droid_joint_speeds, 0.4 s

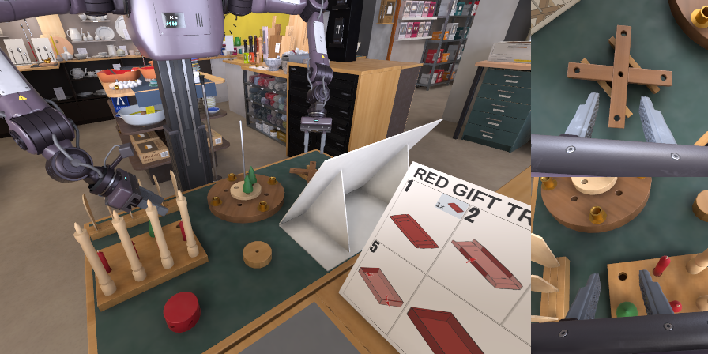R joints 74 61 -122 87 -22 31 -146, 434 -236 102, 3 67 -74, 100 -4 0, 44. L joints 68 82 -122 104 -11 1 -122, 383 333 84, 36 -36 -86, -71 -71 0, 46. Torso joints 885. Base. Camera 1029 -288 483, -73 46 -50, 54 84 -3

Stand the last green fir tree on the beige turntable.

[-0.20, 0.14, 0.03, -0.23, 0.18, 0.12, 0.04, 0.60, 0.00, 0.00, 0.00, -0.01, 0.00, 0.00, 0.00, 0.58, 0.000, 0.000, 0.000, 0.000]
